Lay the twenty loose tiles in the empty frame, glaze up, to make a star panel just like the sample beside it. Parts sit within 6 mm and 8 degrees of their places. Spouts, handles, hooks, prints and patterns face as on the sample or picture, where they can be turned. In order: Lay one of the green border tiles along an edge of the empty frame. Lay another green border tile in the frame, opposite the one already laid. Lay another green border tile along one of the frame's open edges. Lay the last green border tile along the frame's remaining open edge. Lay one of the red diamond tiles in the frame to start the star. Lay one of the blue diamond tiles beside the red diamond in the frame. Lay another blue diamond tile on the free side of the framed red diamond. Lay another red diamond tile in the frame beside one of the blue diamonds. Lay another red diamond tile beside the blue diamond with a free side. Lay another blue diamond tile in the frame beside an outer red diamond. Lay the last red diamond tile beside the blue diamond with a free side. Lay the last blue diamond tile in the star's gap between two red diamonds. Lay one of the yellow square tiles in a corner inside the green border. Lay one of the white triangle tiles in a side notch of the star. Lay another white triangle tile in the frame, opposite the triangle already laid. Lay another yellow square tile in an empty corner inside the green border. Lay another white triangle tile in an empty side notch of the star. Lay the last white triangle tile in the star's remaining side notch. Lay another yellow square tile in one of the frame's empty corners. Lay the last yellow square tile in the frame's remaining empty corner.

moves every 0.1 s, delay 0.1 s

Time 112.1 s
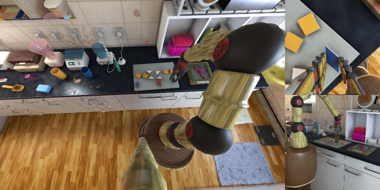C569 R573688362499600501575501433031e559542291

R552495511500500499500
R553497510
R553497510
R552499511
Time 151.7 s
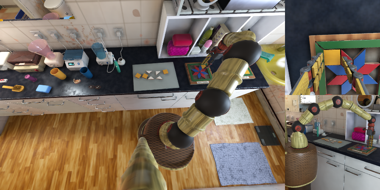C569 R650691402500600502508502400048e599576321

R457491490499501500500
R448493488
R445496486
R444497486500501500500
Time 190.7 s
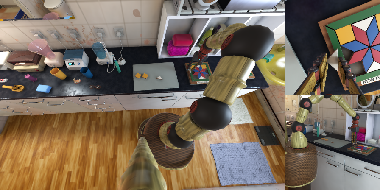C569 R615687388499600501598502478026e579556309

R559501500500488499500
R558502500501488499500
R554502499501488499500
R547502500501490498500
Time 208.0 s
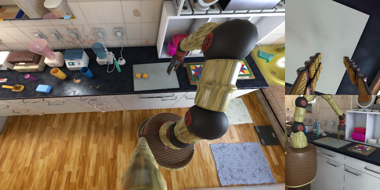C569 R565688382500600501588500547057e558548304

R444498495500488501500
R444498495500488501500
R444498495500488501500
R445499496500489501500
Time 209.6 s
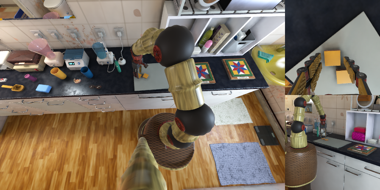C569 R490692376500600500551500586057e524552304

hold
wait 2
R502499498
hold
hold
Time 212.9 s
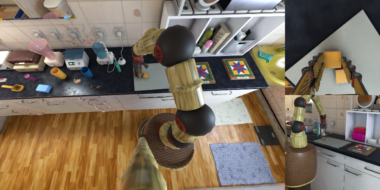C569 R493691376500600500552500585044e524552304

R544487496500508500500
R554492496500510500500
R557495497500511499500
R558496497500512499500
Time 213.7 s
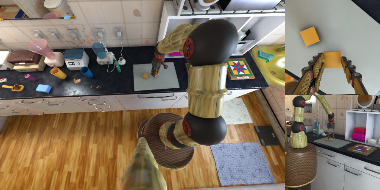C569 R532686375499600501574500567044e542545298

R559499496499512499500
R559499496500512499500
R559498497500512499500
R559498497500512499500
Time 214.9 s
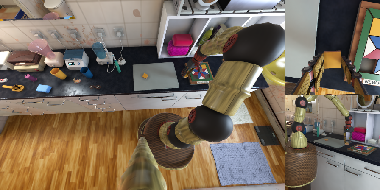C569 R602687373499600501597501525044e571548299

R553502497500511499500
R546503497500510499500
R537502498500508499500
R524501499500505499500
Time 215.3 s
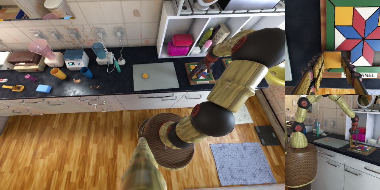C569 R622689372499600501599501511044e581552301

R513500499
R504499499500501499500
hold
hold
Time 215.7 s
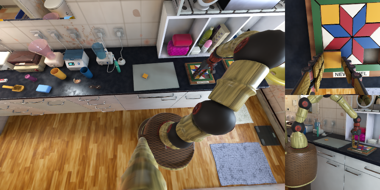C569 R627690372499600501600501507044e584554302

R499498499
hold
R498498499
hold
hold
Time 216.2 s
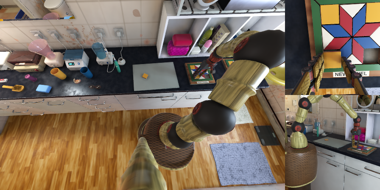C569 R627690372499600501600501507044e584554302

hold
hold
R499500499
R498502499
R498504499
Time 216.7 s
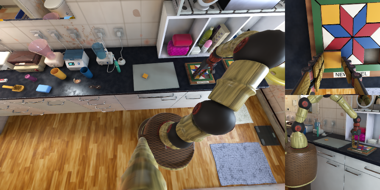C569 R627690372499600501600501507044e584554302

R499504499
R499504499
R499503499
R499501499
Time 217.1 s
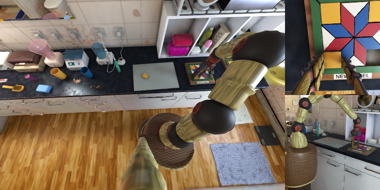C569 R627693372499600501600501507044e585555303

hold
hold
R499498499500500500510
R499498500500500500504
hold
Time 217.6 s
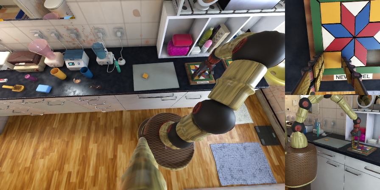C569 R627693372499600500600501507044e585555303

hold
hold
hold
hold
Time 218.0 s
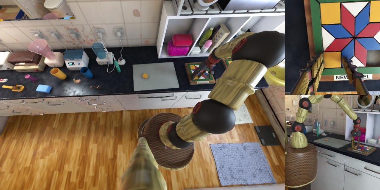C569 R627693372499600500600501507048e585555303

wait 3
R499495499
R498492499500500499508
R491489499500501499500
R481488499500502500500
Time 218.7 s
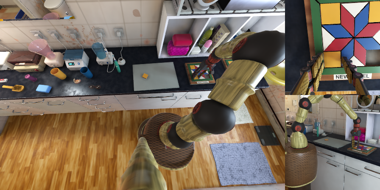C569 R627692372500600501600500507048e585555303

R466490500500504500500
R454491501500506500500
R444495501500507500500
R440496501500508500500
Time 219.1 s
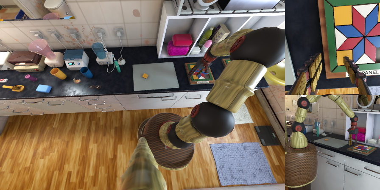C569 R615689373500600500600500502056e578551301

R438498500500508501500
R439498501500508501500
R439498502500508501500
R439498502500508501500
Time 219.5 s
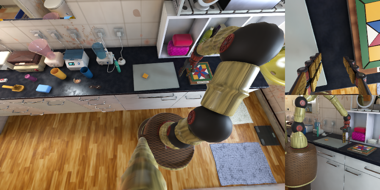C569 R591688373500600501600500491056e567547299

R439499501500508501500
R439499501500508501500
R439499501500508501500
R439499501500508501500
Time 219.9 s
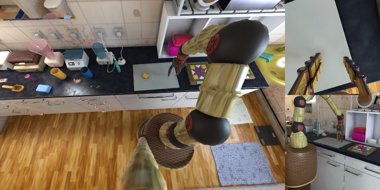C569 R567688374501600500598499479056e557545298

R440500502500508501500
R440500502501508502500
R440501502501508502500
R440503501500508501500
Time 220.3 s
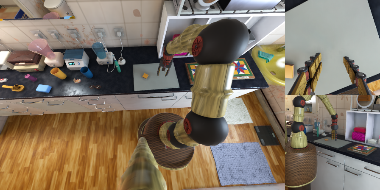C569 R543688375501600500595499469056e547545299

R441504502500508501500
R444504502500508501500
R452504502500507502500
R462503500500505502500
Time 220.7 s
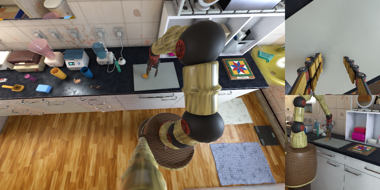C569 R519690375501600500591500458056e537548301

R476502500500503501500
R486500500500502501500
R495500500
hold
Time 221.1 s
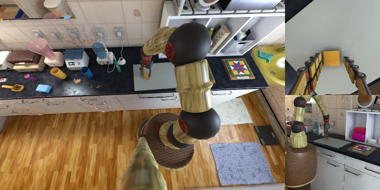C569 R508691375500600500588500453056e532550303

hold
hold
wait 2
R502498499
hold
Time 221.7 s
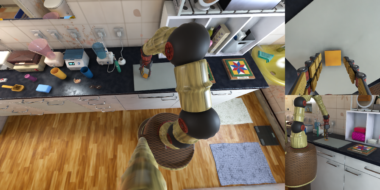C569 R507692376499600500588501453056e532550303

hold
hold
R501501499
R501504498
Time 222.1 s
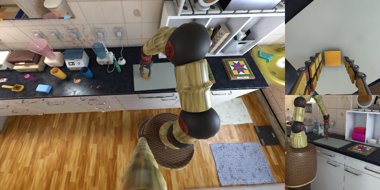C569 R507692376499600500588501453056e532550303

R502507498
R501506499501500500500
R501504499
R501502499
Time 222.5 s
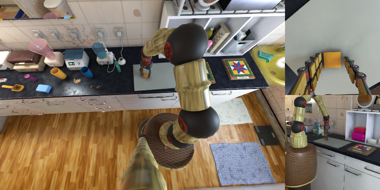C569 R507695376499600500588501453056e531551304

hold
R501499499
R500498499500500500484
hold
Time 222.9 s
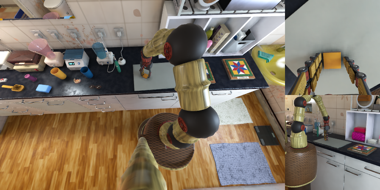C569 R508695376499600501588501453056e531551304

R501498499
hold
hold
hold
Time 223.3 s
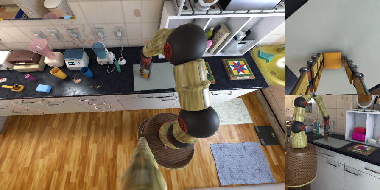C569 R508695376500600500588501453046e531551304

hold
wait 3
R501493499
R502488499
R508482499500499500500
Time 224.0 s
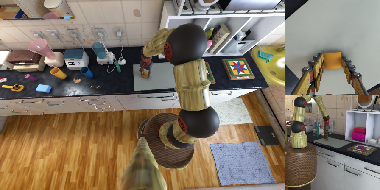C569 R508695375500600500588501453044e531551304

R517481498500498500500
R532483498500497500500
R544487498500496500500
R553492498500494500500
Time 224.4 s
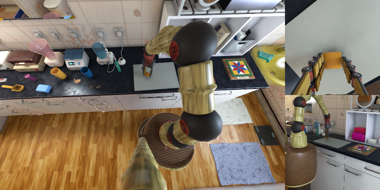C569 R514688376499600501589501455044e535547300

R557494498500494500500
R558497498500494499500
R558497498500494499500
R558499498500493499500
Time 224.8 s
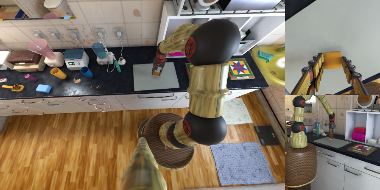C569 R535687376498600501593502462044e544545298

R558499497500493499500
R559499498500494499500
R559498498500494499500
R559498498500494499500
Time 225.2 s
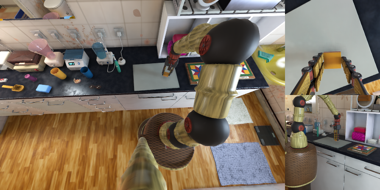C569 R558687375498600501596502471044e554545298

R558499498500494499500
R558499498500494499500
R558498499500494498500
R558498498500494498500
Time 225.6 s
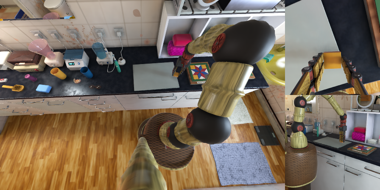C569 R581687375498600501598502479044e563546299

R558498498500494499500
R558499498500493499500
R558499499500493499500
R558499499500494499500
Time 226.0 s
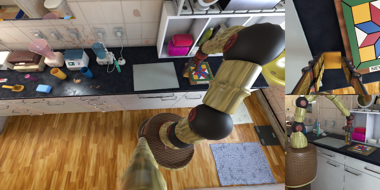C569 R604687375499600500599501488044e573549300

R558499499501494499500
R557501498501494499500
R556502498500494499500
R555502498500494499500
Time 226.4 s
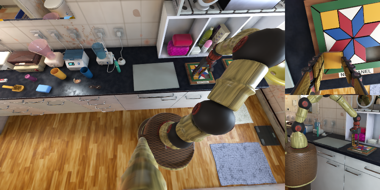C569 R627687375499600501600501497044e584553302

R553502499500494498500
R545502498500495498500
R535501499500496499500
R522500499
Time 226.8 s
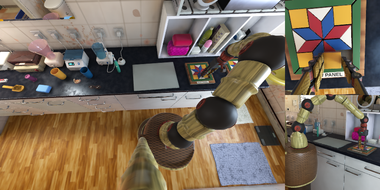C569 R648689374499600500600501505044e595560305

R513500499501499499500
hold
hold
hold
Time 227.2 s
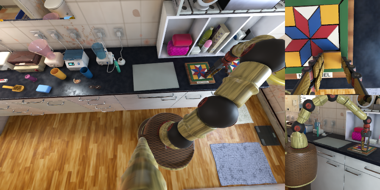C569 R655690374500600501600500507044e599562305

hold
hold
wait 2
R497498499
hold
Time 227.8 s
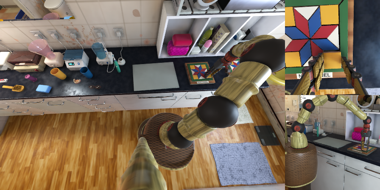C569 R655690374500600501600500507044e599562305

hold
hold
hold
R499499500
R499501500
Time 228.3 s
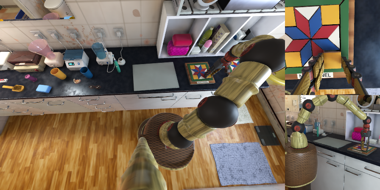C569 R654690374500600501600500507044e599562305

R499504500
R499504499
R499504499
R499503499
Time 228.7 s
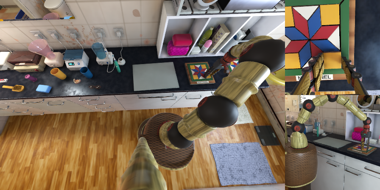C569 R655692375500600501600500507044e599563306

R498502498
hold
hold
hold
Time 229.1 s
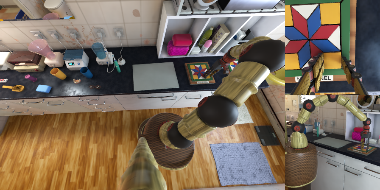C569 R654693374500600501600500507044e599564306

hold
R499498500500500500510
R499498500500500500504
R499498499
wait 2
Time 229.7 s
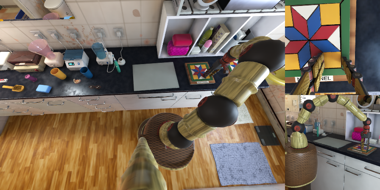C569 R654693375500600501600500507048e599564306

hold
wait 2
R499494499
R499489499500500500540
R498480498500500500540
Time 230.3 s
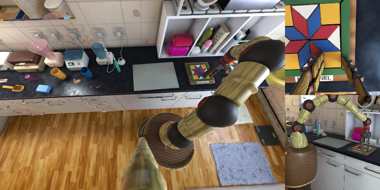C569 R654693374500600501600500507048e599564306

R496471495500500500540
R494461493500500500540
R492456490500500500540
R490454489500500500539
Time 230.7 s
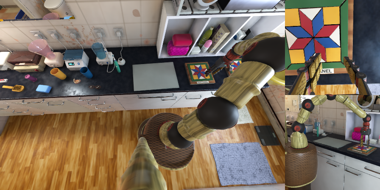C569 R653683373500600501600500507061e596558302

R489455487
R490462488
R491471489
R493481492
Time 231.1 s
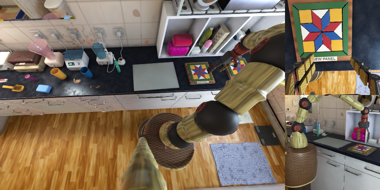C569 R650666369500600501600500507096e590549295

R496487495
hold
R499496499
hold
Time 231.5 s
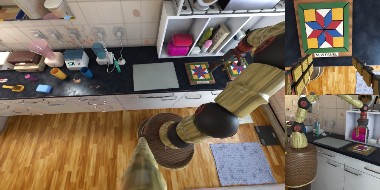C569 R649661367500600501600500507100e588546292

R498498499
hold
hold
hold
